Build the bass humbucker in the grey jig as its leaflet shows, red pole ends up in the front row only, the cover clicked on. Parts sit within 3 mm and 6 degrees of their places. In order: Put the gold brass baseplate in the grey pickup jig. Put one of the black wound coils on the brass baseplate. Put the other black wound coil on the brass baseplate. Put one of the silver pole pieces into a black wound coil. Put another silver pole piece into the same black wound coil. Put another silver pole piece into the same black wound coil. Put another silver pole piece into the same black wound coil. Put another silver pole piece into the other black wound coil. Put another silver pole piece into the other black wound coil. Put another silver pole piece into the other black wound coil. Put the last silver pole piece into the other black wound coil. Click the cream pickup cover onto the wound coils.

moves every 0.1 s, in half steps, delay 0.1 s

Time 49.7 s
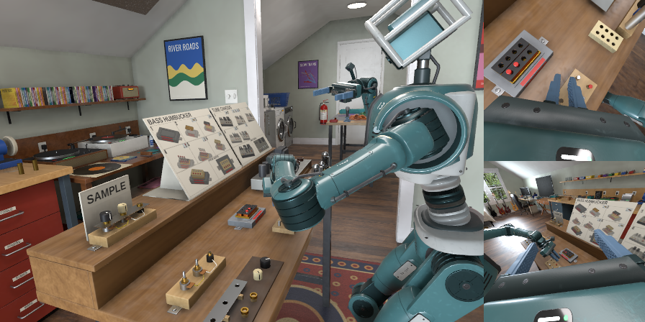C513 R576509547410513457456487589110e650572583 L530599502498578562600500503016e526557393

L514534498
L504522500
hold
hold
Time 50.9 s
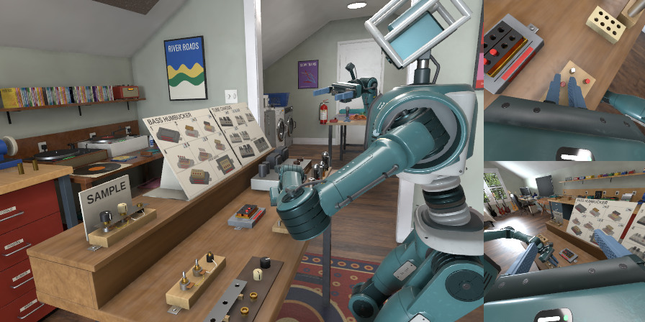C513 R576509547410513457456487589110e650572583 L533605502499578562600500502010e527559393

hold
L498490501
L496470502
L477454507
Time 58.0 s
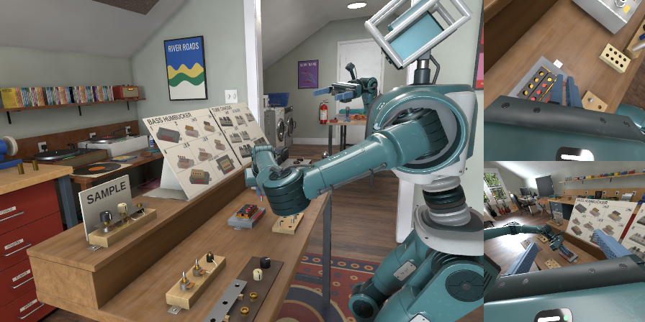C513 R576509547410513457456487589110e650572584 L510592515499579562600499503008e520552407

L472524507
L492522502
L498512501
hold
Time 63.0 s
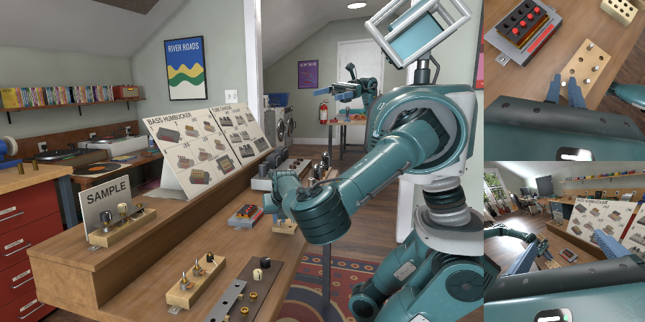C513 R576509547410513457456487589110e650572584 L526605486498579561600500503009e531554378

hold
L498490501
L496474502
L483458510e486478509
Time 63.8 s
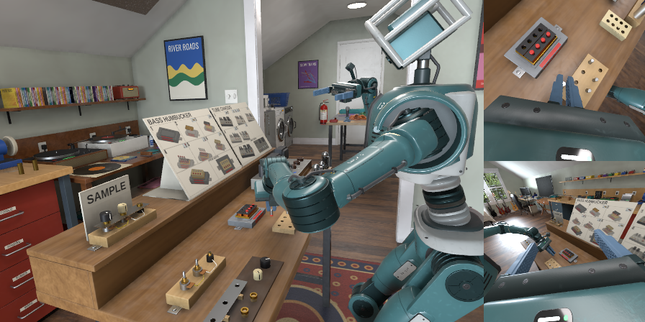C513 R576509547410513457456487589110e650572583 L516594492498579561600500502008e526550386

L415486554
L425494547
L438506538
L456518525
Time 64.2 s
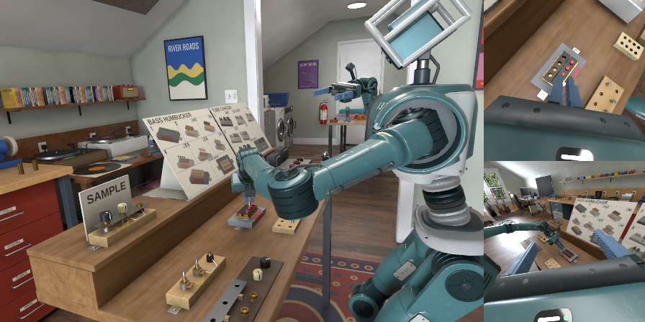C513 R576509547410513457456487589110e650572584 L499592503499579561600500502008e521550398

L477526513
L493522503
hold
L499502498
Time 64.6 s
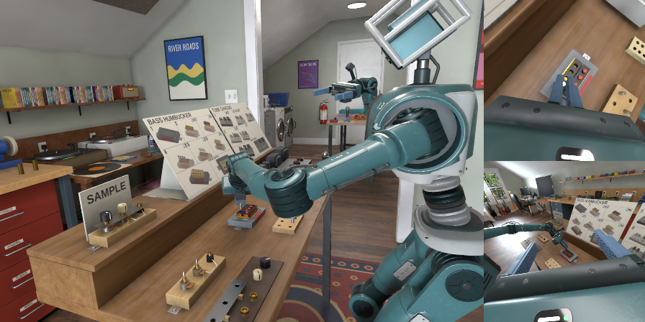C513 R576509547410513457456487589110e650572584 L495596506498579561600500502008e521552401

hold
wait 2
L500502500
L500504500
L500508500
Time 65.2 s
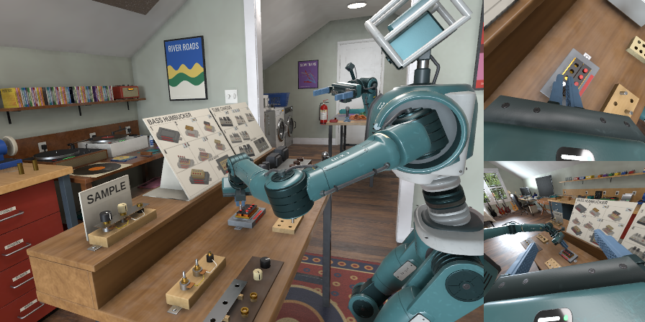C513 R576509547410513457456487589110e650572584 L495597505498579561600500502008e521552401

L500508500
L500510500
L500510500
L500510500
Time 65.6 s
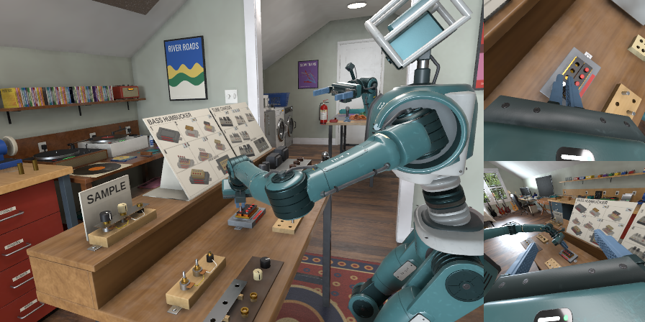C513 R576509547410513457456487589110e650572584 L495598505498579561600500502008e522553401

L500510500
L500512500
L500512500
L500508500
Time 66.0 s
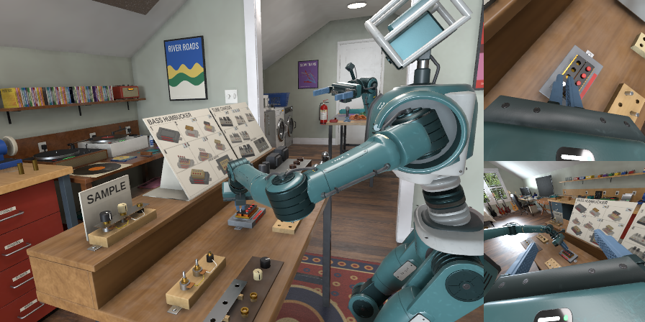C513 R576509547410513457456487589110e650572584 L495601505498579561600500502008e522554401

hold
hold
L500504500500500500510
L500504500500500500508
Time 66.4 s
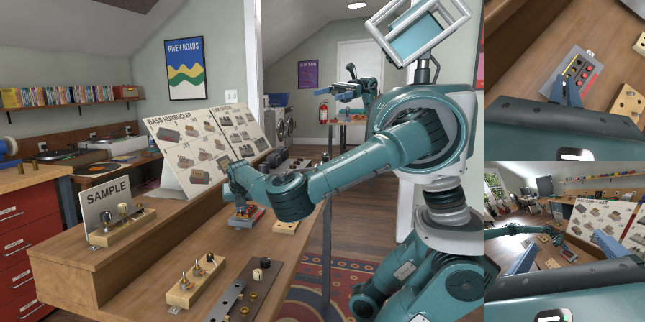C513 R576509547410513457456487589110e650572583 L495601505498579561600501502011e522554401

hold
hold
L503492501
L506478499
L521464492
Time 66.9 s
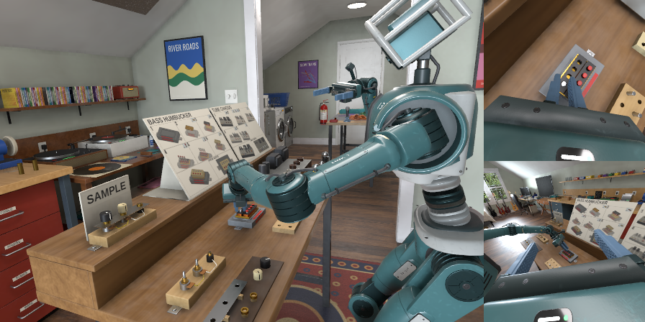C513 R576509547410513457456487589110e650572584 L495600505498579561600500502016e522553401

L548464484
L572476475e506484457
L587494470
L594506469
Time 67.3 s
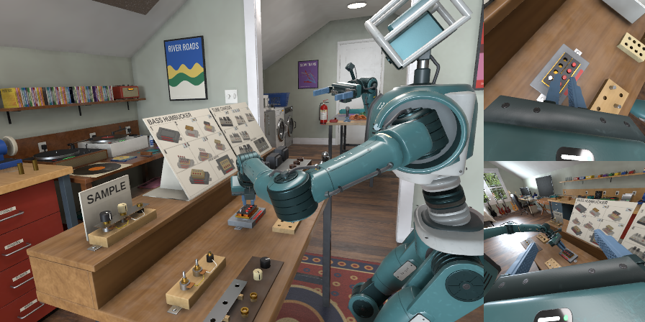C513 R576509547410513457456487589110e650572584 L506594501498579561600501503016e523550392

L596510468
L595510466
L591512468
L578522474
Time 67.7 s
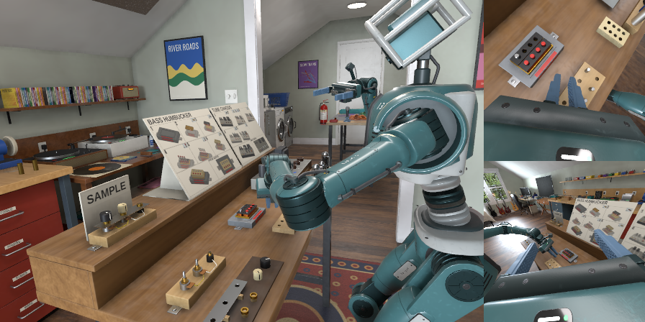C513 R576509547410513457456487589110e650572584 L526596494498579562600501503016e527553384

L558534482499502498500
L534538488
L515534495
L505524497
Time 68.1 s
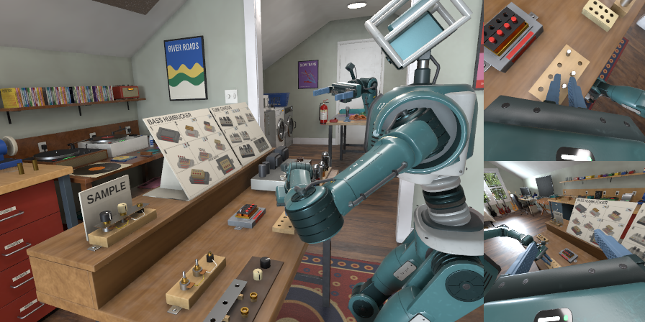C513 R576509547410513457456487589110e650572584 L537603490499579561600500502016e530557382

hold
hold
hold
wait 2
L500500500500500500484
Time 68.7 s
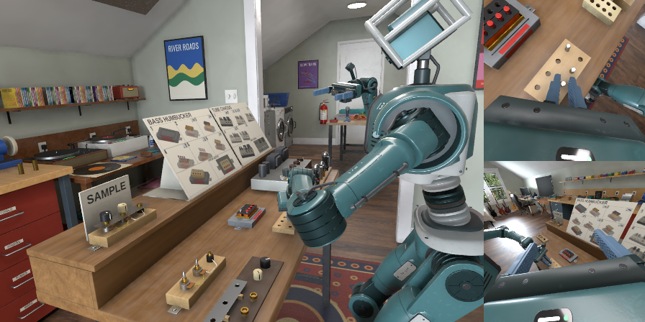C513 R576509547410513457456487589110e650572584 L537605490499579561600500502016e531557382

hold
hold
hold
L498492501
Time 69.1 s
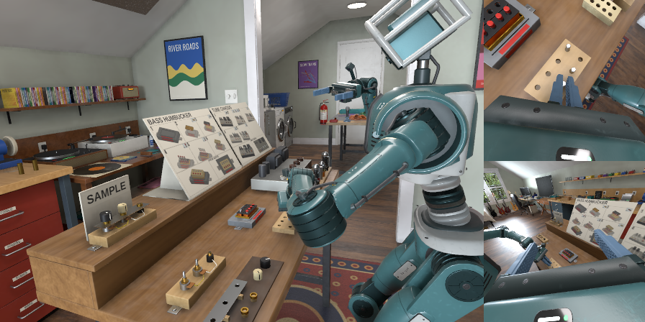C513 R576509547410513457456487589110e650572584 L537605490499579561600500502008e531557382

L496476502e490482502
L484460508
L462450518
L439454531
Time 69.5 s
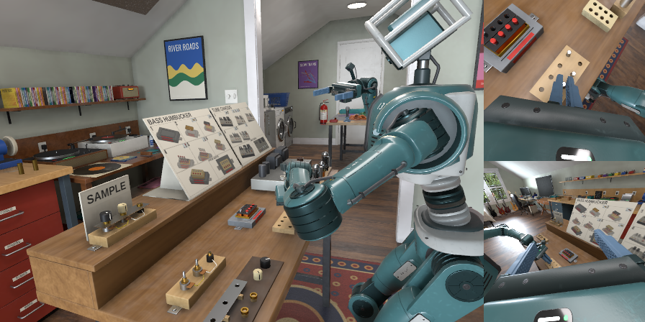C513 R576509547410513457456487589110e650572584 L533597492499579561600500502008e528553383

L421470539
L411484542
L407486542
L409488541
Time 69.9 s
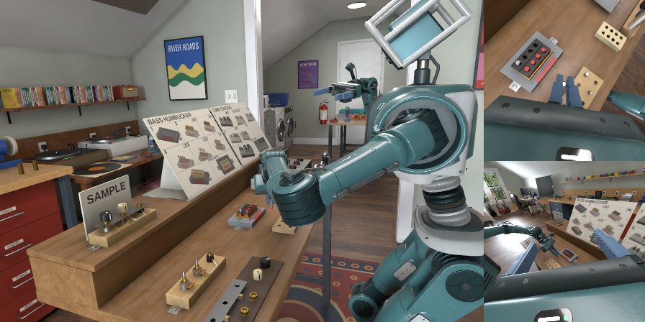C513 R576509547410513457456487589110e650572584 L516593501499579561600500502008e523551392

L412488539
L423496534
L440512528
L460522519
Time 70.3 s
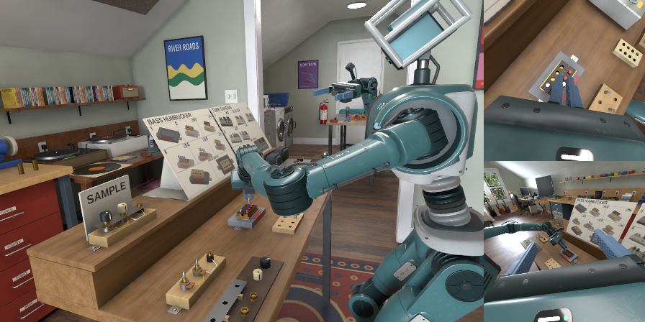C513 R576509547410513457456487589110e650572584 L500592508499579561600500501008e520550402

L479526508
L492520502
L498510501500498500500
hold
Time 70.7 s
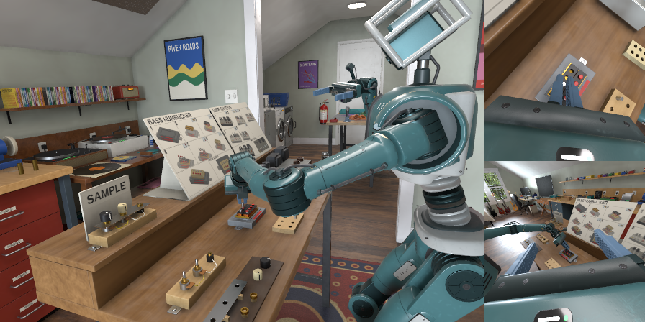C513 R576509547410513457456487589110e650572584 L497596510499579561600500502008e521552404

hold
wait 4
L500502500
L499504503
L499506503
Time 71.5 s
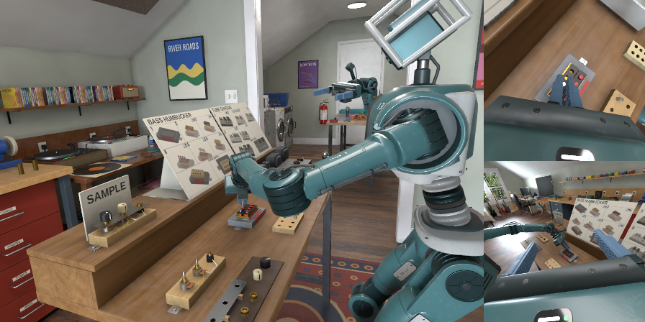C513 R576509547410513457456487589110e650572584 L497597510498579561600500503008e521552405

L501508502
L500510500
L500510500
L500510500
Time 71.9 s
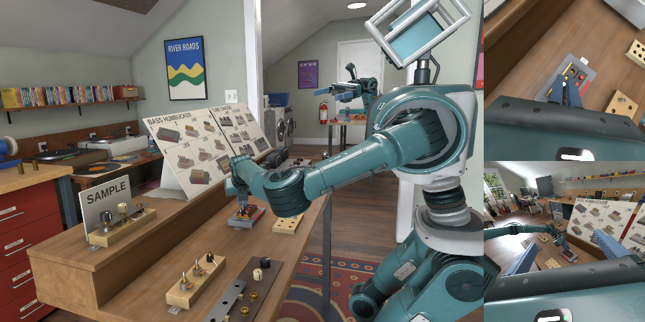C513 R576509547410513457456487589110e650572584 L497599510499579561600500502008e521553405

L500510500
L500512500
L500512500
L500508500
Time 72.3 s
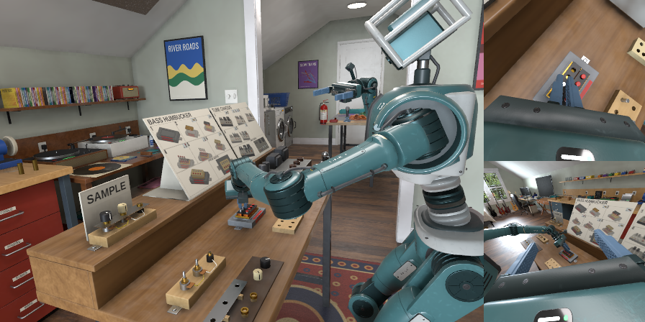C513 R576509547410513457456487589110e650572584 L497601510498579561600500503008e521554405

hold
hold
L499502498500500500510
L499502498500500500508
hold
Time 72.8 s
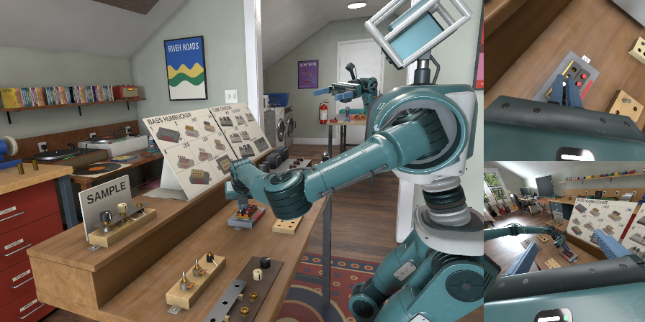C513 R576509547410513457456487589110e650572584 L497601510498579561600500503013e521554405

hold
L503492501
L504476500
L522464494
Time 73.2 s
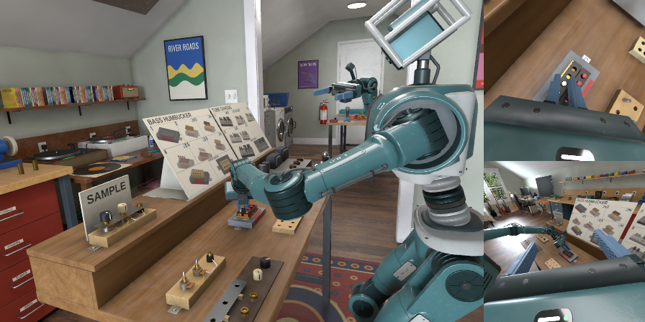C513 R576509547410513457456487589110e650572584 L497600510499579561600500502016e521553405

L549464488e498478472
L576476482
L591494477
L596508474
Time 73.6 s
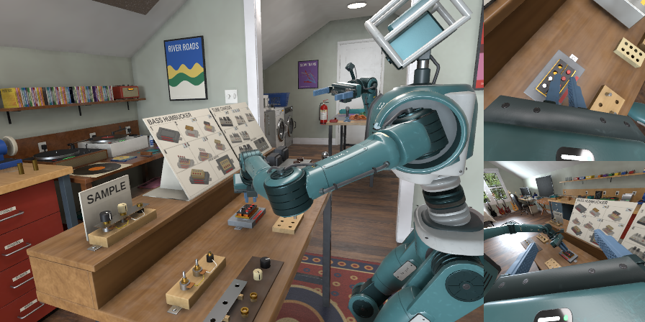C513 R576509547410513457456487589110e650572584 L509594507498579561600500503016e522551398

L598510474
L596510474
L595514477
L579522480
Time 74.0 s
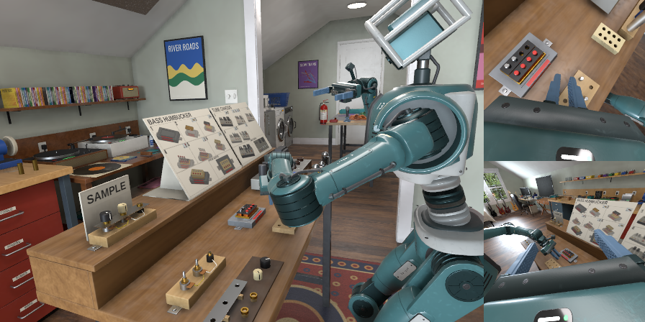C513 R576509547410513457456487589110e650572584 L529596501498579561600500503016e525554392

L559534485502502499500
L535538490
L517534494
L506522499
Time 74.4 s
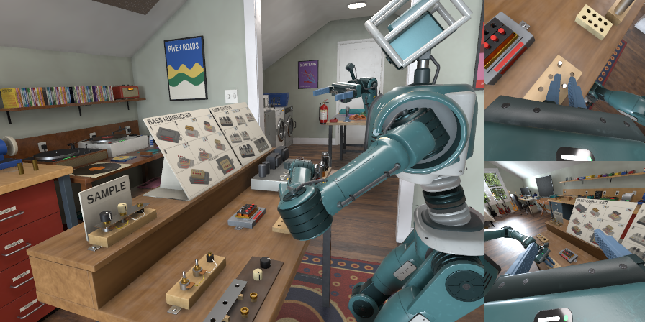C513 R576509547410513457456487589110e650572584 L540603498499578562600500502016e528559390

hold
L498502501
hold
hold
